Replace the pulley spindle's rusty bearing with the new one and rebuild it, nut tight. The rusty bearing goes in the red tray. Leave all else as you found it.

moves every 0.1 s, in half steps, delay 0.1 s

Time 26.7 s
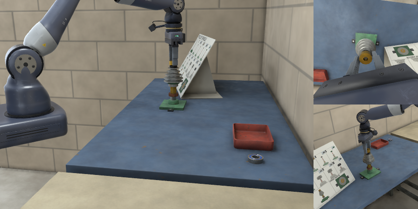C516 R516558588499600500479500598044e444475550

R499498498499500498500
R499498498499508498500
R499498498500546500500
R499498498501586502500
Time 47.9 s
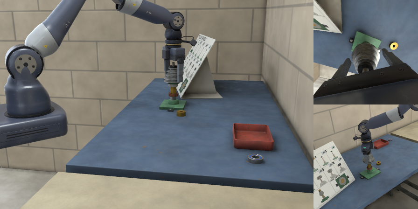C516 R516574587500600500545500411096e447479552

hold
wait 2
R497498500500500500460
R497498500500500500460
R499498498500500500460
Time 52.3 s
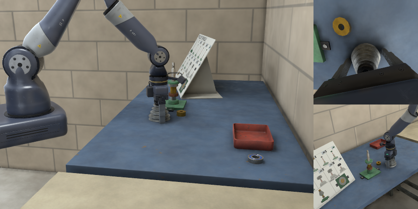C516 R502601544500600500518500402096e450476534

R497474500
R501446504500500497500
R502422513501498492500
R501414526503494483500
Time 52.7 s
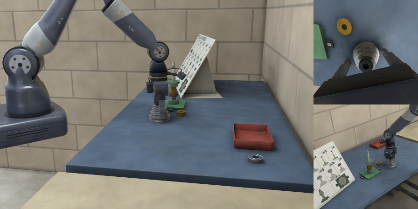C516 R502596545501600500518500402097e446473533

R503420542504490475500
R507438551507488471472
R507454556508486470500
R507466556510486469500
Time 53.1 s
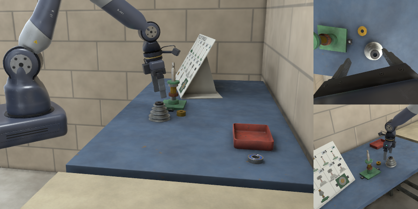C516 R503579553518598504525500403092e432464534

R506468557512488468500
R506468557512488468500
R507466559513488466500
R506468557514488468500
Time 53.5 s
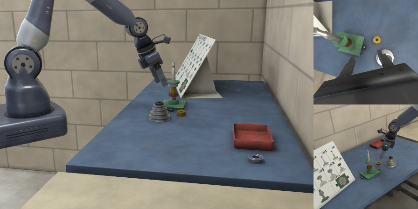C516 R505572566540590514534500406069e423460536

R506466557514488468500
R513478557512488472500
R525496556511490478500
R530514547509494484500
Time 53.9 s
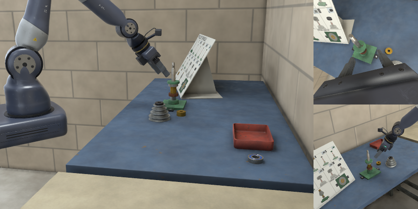C516 R507565579558577527542500409069e420459537

R528522529506496491500
R518518515
R506506505
R500500500500500500500
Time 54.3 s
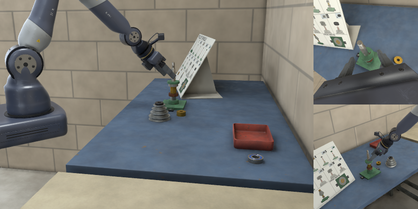C516 R513569586563571532545500411069e427463542

hold
hold
R504506502
R511514505
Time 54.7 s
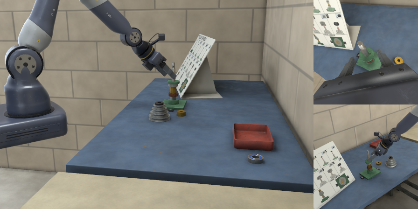C516 R513569586563571532545500411069e427463542

R515518507
R516518506
R513516505
R512512504
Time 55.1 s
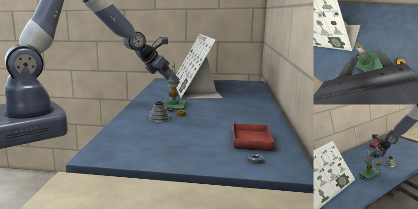C516 R516573587563571532545500411069e431465544

R507506503
hold
hold
R499500498500500500460
R499500498500500500460
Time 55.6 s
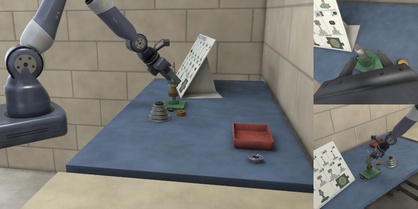C516 R518575588563571532545500411069e433467545

R499498498500500500460
R499498498500500500460
R500498500500500500490
R500498500500500500490
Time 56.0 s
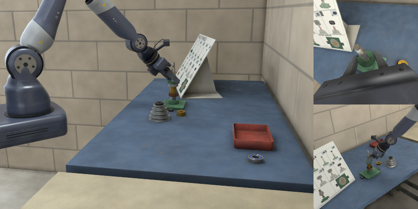C516 R518575588563571532545500411050e433467545

R499496498500500500490
R499480498
R499462498
R499438498
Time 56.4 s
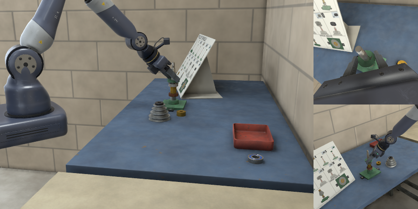C516 R518572588563571532545500411050e433466545

R499420498
R499414498
R499416496
R504426475500506500500
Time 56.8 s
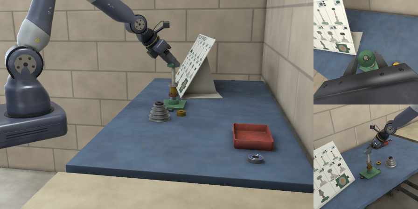C516 R517556588563571532545500411050e423461540

R512444450500510500500
R526480428502514499500
R537516420500518500500
R547546435500516500500
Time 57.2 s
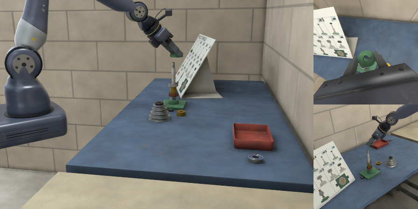C516 R522547576565571527538500407050e417458535

R555566459500512500500
R556576478499508498500
R555580488499506498500
R556582493500504500500
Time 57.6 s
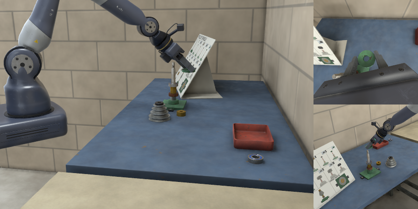C516 R533562569567571521530500405050e430463536

R557582494500504500500
R554582494
R553578495500504497500
R545580495
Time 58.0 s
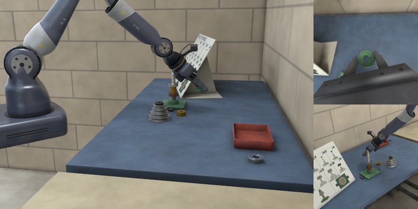C516 R546581567568571519527500404050e448475539

R534578496500502500500
R517562496
R503544498
R500528500
